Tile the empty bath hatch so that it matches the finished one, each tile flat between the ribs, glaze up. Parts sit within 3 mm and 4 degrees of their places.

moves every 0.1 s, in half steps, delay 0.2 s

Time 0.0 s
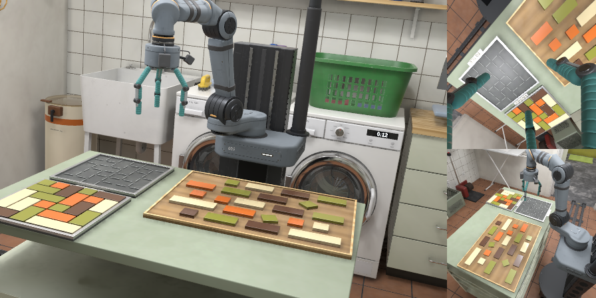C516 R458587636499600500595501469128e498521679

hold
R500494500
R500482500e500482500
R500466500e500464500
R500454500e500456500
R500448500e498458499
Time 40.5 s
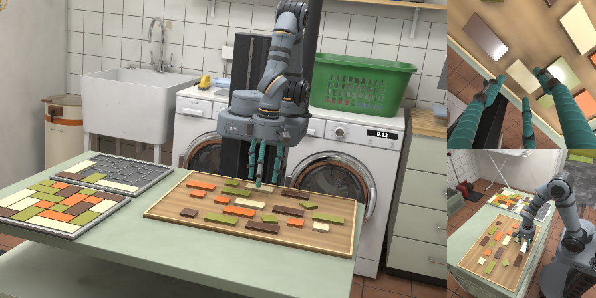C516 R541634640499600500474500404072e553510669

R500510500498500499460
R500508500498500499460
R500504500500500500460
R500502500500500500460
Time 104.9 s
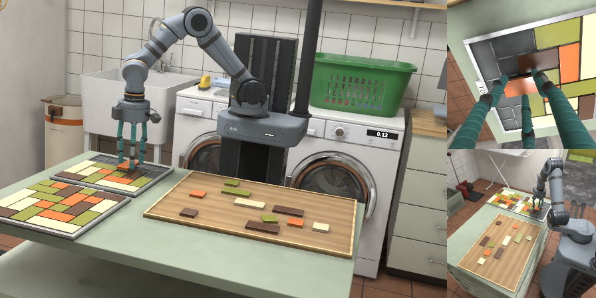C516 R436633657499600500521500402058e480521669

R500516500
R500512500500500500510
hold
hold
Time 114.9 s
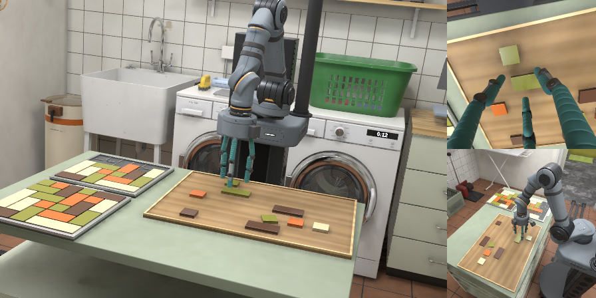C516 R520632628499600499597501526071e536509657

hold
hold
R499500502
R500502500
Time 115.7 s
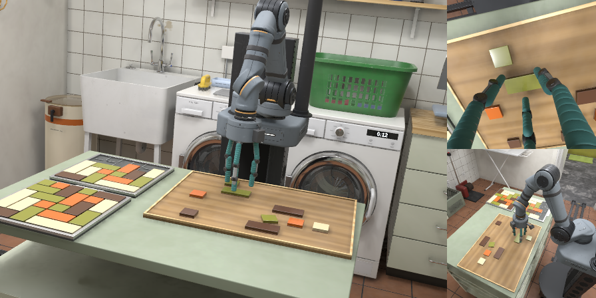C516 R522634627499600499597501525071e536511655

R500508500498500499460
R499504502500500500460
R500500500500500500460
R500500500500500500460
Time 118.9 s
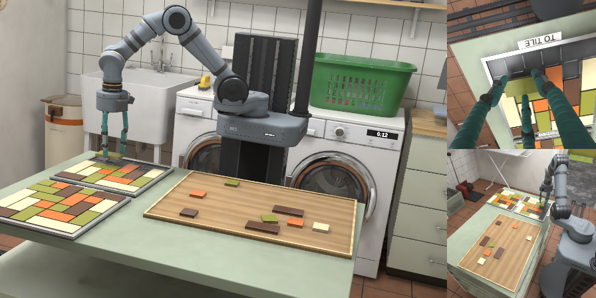C516 R414631673501600500598499521058e460523680

R492508501
R499502502
hold
hold
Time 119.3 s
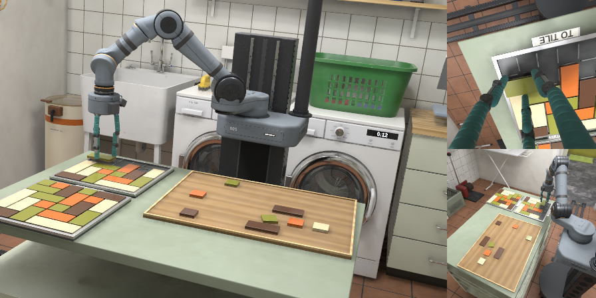C516 R410633674500600500598500521058e457525681

R502508501
R502516501
R500516500
R500510500500500500510
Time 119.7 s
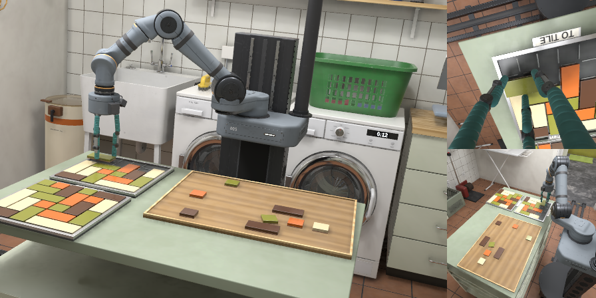C516 R410634674500600500598500521058e457525681

hold
R500502500
hold
R500498500
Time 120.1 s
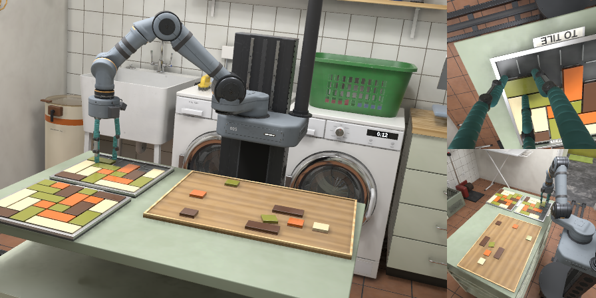C516 R410636674500600500598500521063e456527681

R504486498
R511476493500500500503
R526474477
R542476462
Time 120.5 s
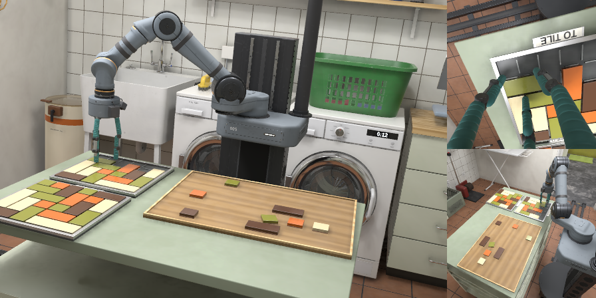C516 R410635674500600500598500521068e457526681

R562482447
R576488438
R582494434500498500500
R581496432
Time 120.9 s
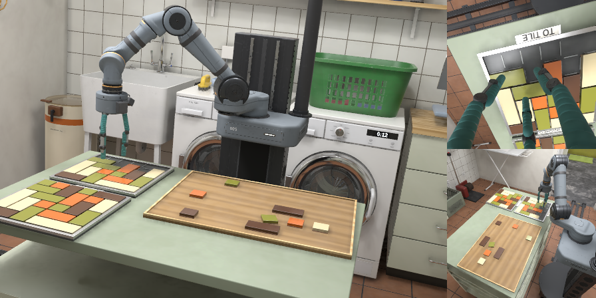C516 R419630666499600500598501521071e466521676

R580498433
R579498435
R580500433
R581500432501498498500
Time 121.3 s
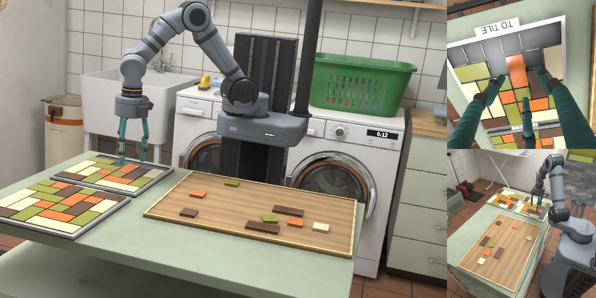C516 R437629652499600500598501522071e479517668

R581500432
R579500432
R579500435
R580500433e559504467
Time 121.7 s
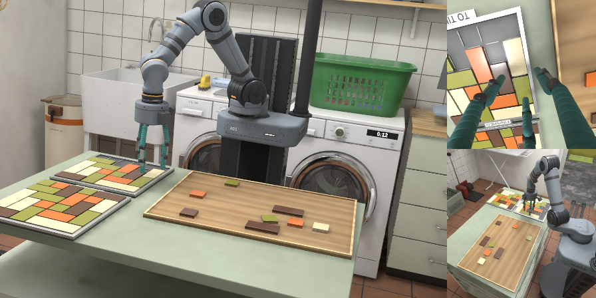C516 R455629637499600500597501523071e491515660

R581500432
R581500432
R580500433498498499500
R579500435
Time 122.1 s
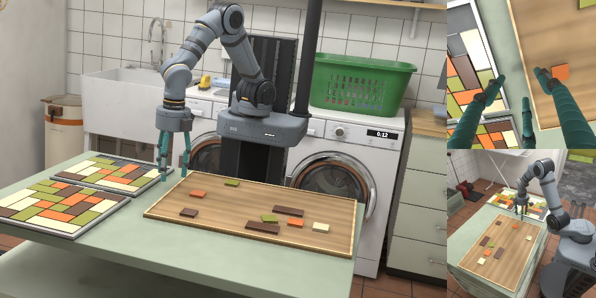C516 R475629620499600500597501522071e507516650

R580500433500498500500
R581500432
R581502432
R579500432
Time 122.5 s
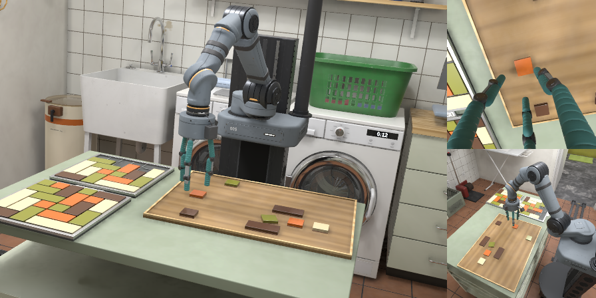C516 R490629607499600500597501524071e515517645

R577500433
R580500433498498499500
R580502433
R579504432
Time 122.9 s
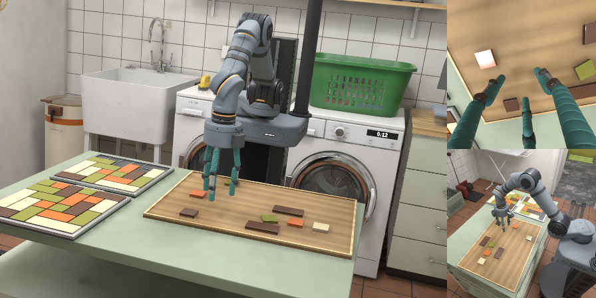C516 R508629592499600501597501524071e525522636

R580506430
R577508433497498500500
R565510446
R549510460
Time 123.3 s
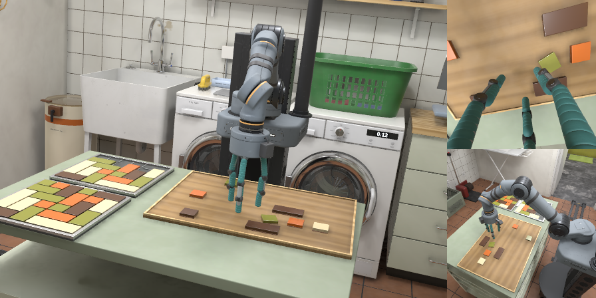C516 R526630577499600501597501524071e534529628

R528510474
R515510484
R506506492
R501502498
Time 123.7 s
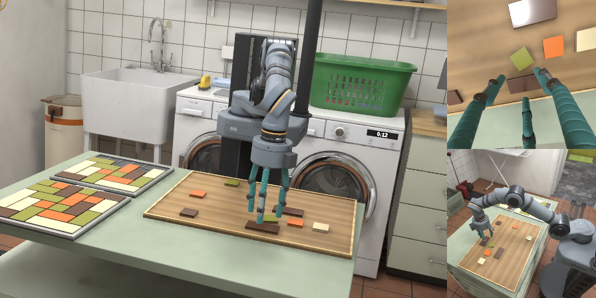C516 R537632568499600500597501525071e540536622

hold
hold
R498510499
R500518497
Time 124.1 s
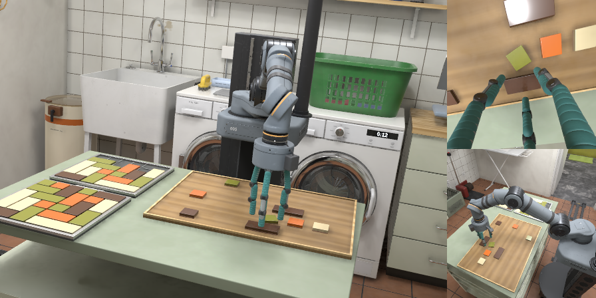C516 R538633567499600499597501525071e541537622

R500516497
R498512499498500499460
R499506502498500499460
R500502500500500500460
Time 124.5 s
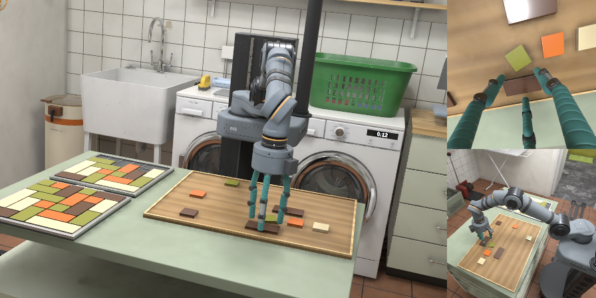C516 R538636566499600500597501525071e541539621

R501500498500500500460
R500502500500500500460
R500502500500500500490
R499498502500500500490
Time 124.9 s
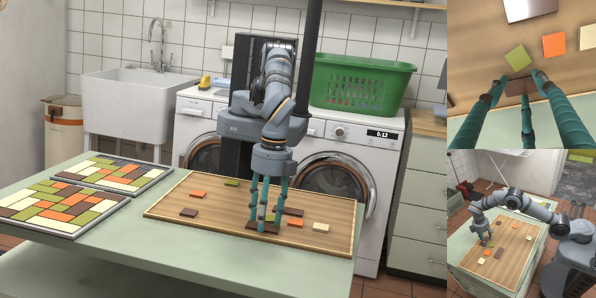C516 R537637566500600499597501525059e540539621

R498486503500502500490
R491470508500504500500
R476464524500510500500
R455470541500518500500
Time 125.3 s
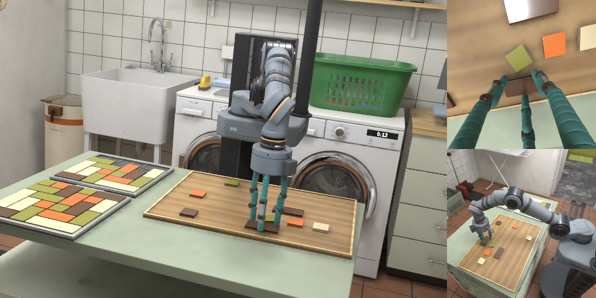C516 R537636567500600499597501525058e540538621

R439478559500526500500e478456541
R426484572503532500500
R423490577503534500500
R420494577502534501500
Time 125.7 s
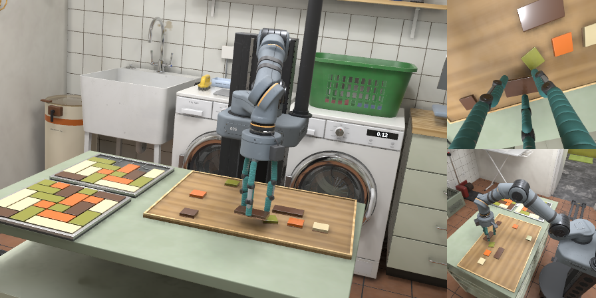C516 R528629575500600498599500512058e536529628

R420498577502534501500
R421498578504534501500
R421498578504534501500
R420500577502534501500
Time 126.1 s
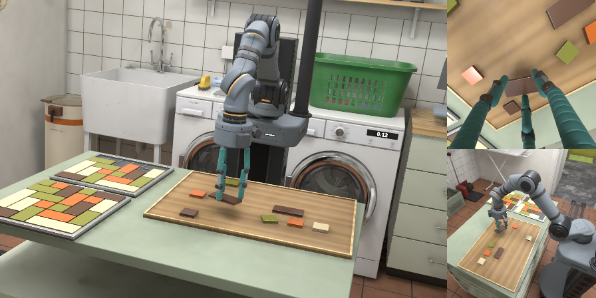C516 R511628592500600498599500486058e528520639

R421500575502534501500
R421500575502534501500
R421500575503532500500
R421500575501532498500
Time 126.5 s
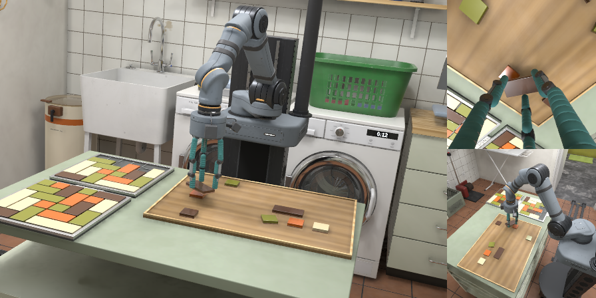C516 R494628609499600499592500461058e519516647

R421498575500534500500
R420500577502534501500
R421500578502534501500e459506534
R421500575502534501500e459506534
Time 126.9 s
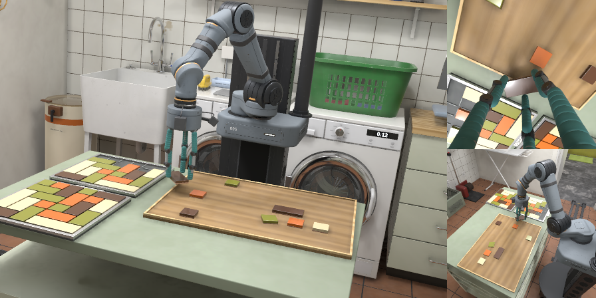C516 R474628628500600499577500436058e506514657

R423498577502534501500
R421500575502534501500
R421502575500534500500
R423504577500534500500
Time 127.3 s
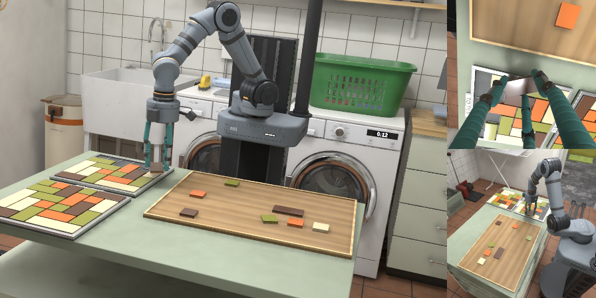C516 R459628643499600500560500420058e498515663

R421506575502534501500
R422510574502532501500
R436514562502526501500
R452516546500520503500
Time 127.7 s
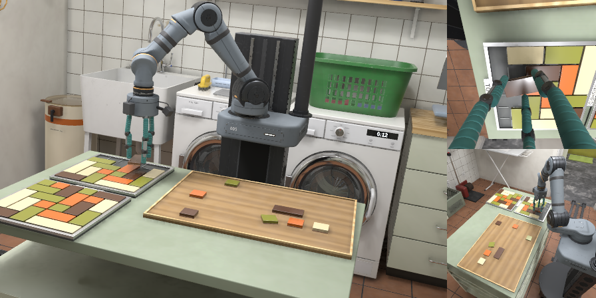C516 R441628660500600500538500407058e485517671

R471516528500514503500
R483516515
R492510507500502500500
R499502502
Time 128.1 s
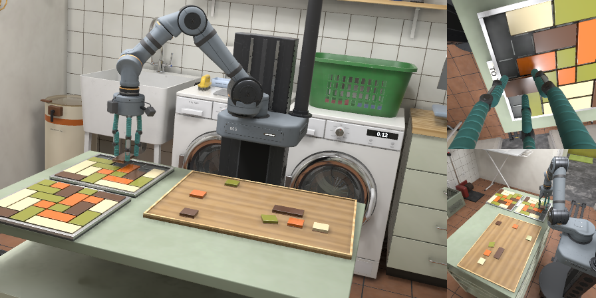C516 R430632670500600500522500402058e475521676

hold
hold
R502508501
R502516501
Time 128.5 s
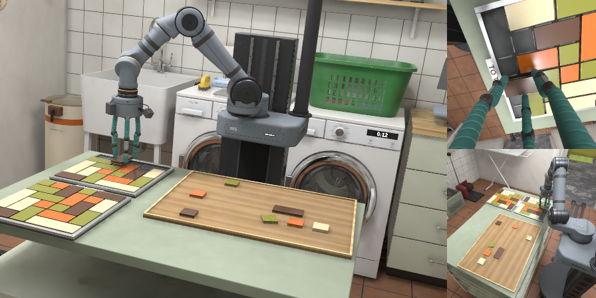C516 R429633671500600500521500402058e474521677

R502516501
R502510501500500500510
hold
R500502500
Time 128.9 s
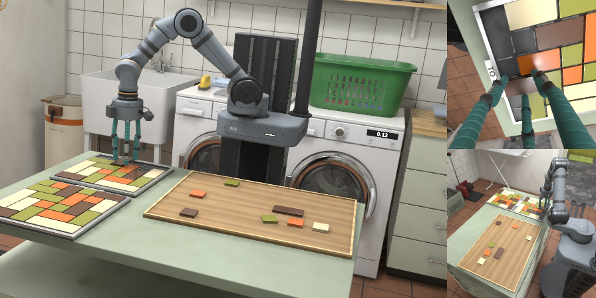C516 R430636671500600500521500402058e473523676

hold
R500498500
R504486498
R511476493500498500492
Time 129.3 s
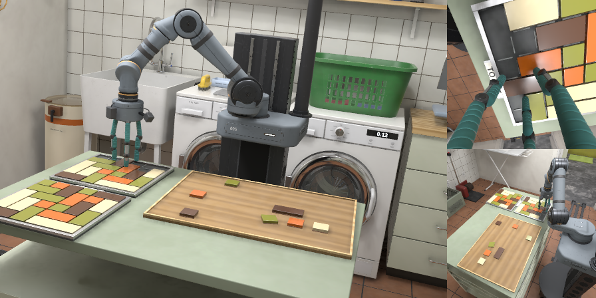C516 R430637671500600500521500402068e473523676

R527474478500494500500
R547478466500488500500
R568482452500484500500
R582486440501480498500
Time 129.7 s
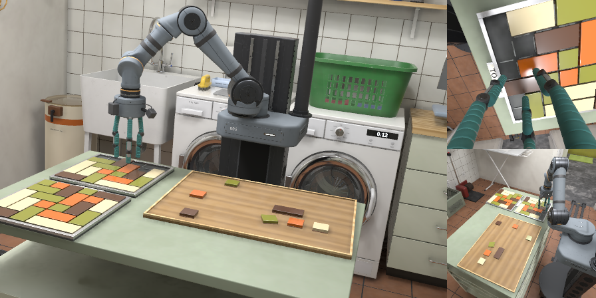C516 R433632669500600500523500403062e477520676

R588492436501478498500
R588496436500478500500
R588498436500480500500
R588500436500480497500
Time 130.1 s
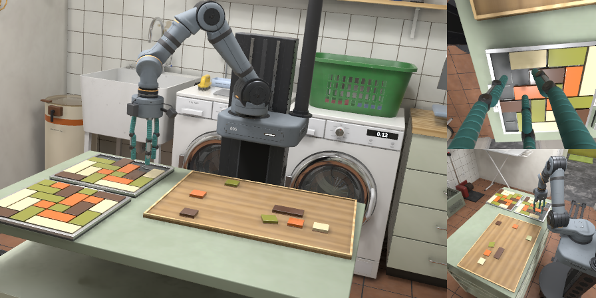C516 R449629657499600500537500407060e491515669

R589500435500478497500
R589500435500478500500
R588500436500480500500
R588500436498480499500
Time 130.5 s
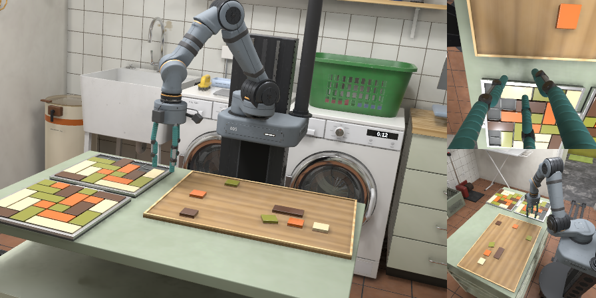C516 R471629641499600500553501415060e508513661

R586500438498478499500
R588500436498478499500
R588500436500480497500
R588500436501480498500
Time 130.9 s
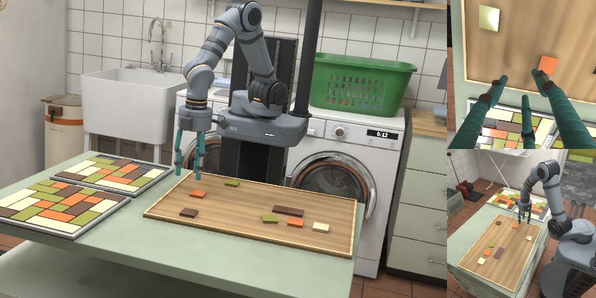C516 R488629629499600500565501424060e517512657

R586500435500478500500
R586500435498478499500e554514473
R588500436498478499500
R586500438498480499500
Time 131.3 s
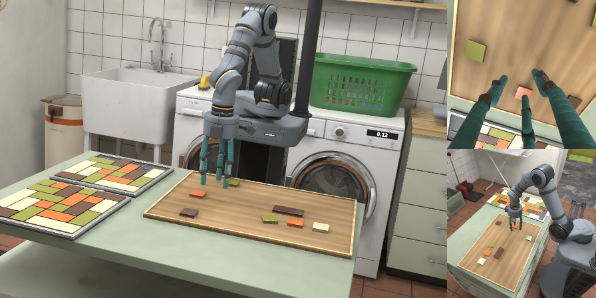C516 R507629615499600501576501435060e529514650

R588502436498480499500
R586502435498478499500
R586502435497478500500
R586502435497478500500
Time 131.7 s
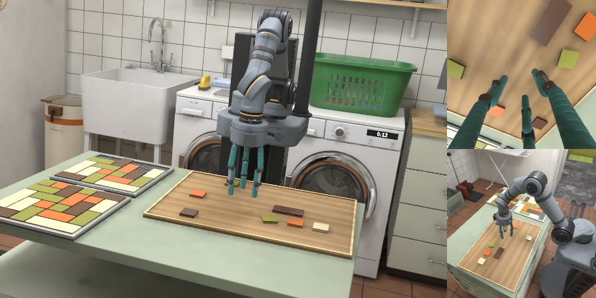C516 R529629599499600501586501450060e542519641

R588504436498478499500
R585508437498480499500
R569510447497484498500
R551512461497488498500
